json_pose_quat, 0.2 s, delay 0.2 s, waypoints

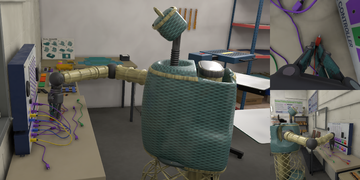R 743 -80 26, 3 11 -99, 96 -27 0, 12. Base. Camera 46 1353 694, 14 -95 -30, -99 -16 5
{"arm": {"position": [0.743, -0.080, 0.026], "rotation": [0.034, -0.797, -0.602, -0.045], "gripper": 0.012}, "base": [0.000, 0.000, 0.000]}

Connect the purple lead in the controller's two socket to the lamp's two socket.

{"arm": {"position": [0.743, -0.081, 0.027], "rotation": [0.036, -0.795, -0.604, -0.044], "gripper": 0.024}}
